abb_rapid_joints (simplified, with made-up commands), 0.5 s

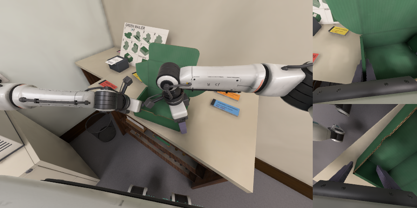R joints 93 11 -97 97 -95 99 -21, 425 -58 39, 11 -28 -95, 96 29 2, 92. L joints 84 53 -102 126 35 -62 -104, 515 154 27, 66 -17 -74, -25 -97 0, 9. Torso joints 280. Base. Camera 148 12 448, 66 10 -74, 15 -99 0
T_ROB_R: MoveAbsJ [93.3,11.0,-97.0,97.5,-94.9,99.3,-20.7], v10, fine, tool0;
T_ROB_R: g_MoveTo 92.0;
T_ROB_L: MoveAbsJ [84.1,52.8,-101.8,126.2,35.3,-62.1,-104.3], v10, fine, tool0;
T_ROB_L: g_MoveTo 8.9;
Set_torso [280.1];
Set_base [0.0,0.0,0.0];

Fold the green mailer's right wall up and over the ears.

T_ROB_R: MoveAbsJ [98.7,11.3,-106.2,110.3,-107.8,97.7,-39.6], v150, fine, tool0;
T_ROB_R: g_MoveTo 56.5;
T_ROB_L: MoveAbsJ [84.2,53.0,-101.8,126.1,35.6,-62.3,-104.4], v10, fine, tool0;
T_ROB_L: g_MoveTo 0.0;
